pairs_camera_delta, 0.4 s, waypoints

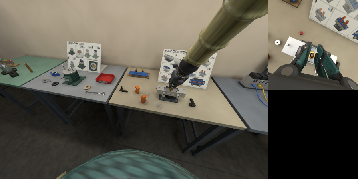R 276 -38 647, 4 37 93, 100 7 -7, 20. Base. Camera 532, 0 -74 -67

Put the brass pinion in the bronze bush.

position x=+0 y=+10 z=+9 grip=-19 | base forward=+0 left=+0 turn_left=+0.0
